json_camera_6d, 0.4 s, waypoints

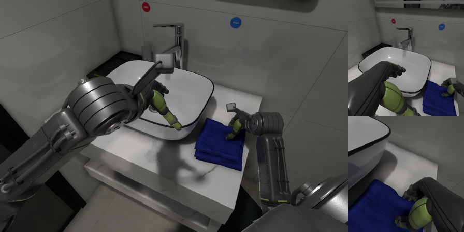R 217 58 741, -33 57 75, 37 -66 66, 35, tips 17 14 124, 21 63 126, 4 64 125, -12 77 122, -28 64 109. L -10 -21 466, 56 39 73, 30 73 -62, 96, tips 15 12 123, 21 -106 124, 4 -106 125, -13 -107 122, -28 -104 102. Camera 592, 0 -70 -71
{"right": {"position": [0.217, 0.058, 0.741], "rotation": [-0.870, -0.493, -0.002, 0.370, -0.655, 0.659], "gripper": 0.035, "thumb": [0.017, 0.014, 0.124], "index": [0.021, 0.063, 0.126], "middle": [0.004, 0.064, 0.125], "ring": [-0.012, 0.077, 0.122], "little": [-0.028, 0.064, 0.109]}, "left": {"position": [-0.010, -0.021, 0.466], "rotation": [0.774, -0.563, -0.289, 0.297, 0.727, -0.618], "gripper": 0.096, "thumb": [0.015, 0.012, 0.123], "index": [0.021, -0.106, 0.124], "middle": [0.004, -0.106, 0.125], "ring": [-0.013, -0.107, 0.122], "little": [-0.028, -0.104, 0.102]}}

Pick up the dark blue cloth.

{"right": {"position": [0.217, 0.062, 0.743], "rotation": [-0.869, -0.495, 0.001, 0.372, -0.650, 0.663], "gripper": 0.018, "thumb": [0.015, 0.023, 0.125], "index": [0.021, 0.054, 0.126], "middle": [0.004, 0.056, 0.125], "ring": [-0.012, 0.067, 0.122], "little": [-0.028, 0.056, 0.109]}, "left": {"position": [0.006, -0.016, 0.473], "rotation": [0.825, -0.506, -0.250, 0.245, 0.720, -0.649], "gripper": 0.096, "thumb": [0.015, 0.012, 0.123], "index": [0.021, -0.106, 0.124], "middle": [0.004, -0.106, 0.125], "ring": [-0.013, -0.107, 0.122], "little": [-0.028, -0.104, 0.102]}}
